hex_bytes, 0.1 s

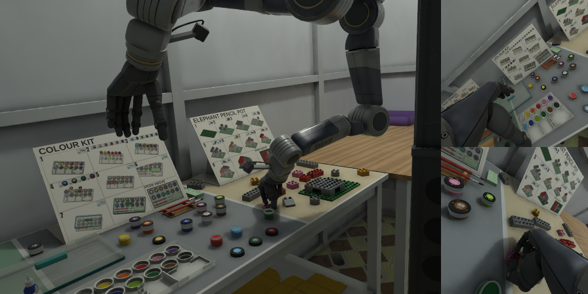R 117 421 995, 0 100 0, -23 0 97, 7, tips 17 31 106, 18 63 107, 7 43 72, -10 40 64, -21 40 58. L -149 91 628, 0 100 0, 66 0 -75, 96, tips 15 12 123, 21 -106 124, 4 -106 125, -13 -107 122, -28 -104 102. Base. Camera 422, -2 21 98, 100 9 0

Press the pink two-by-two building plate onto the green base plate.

8058017E1800800800FFF8008008008008008008008007F380080080080080D7F6800800800800800800000800800800800800800800800800800800800800800800800800800
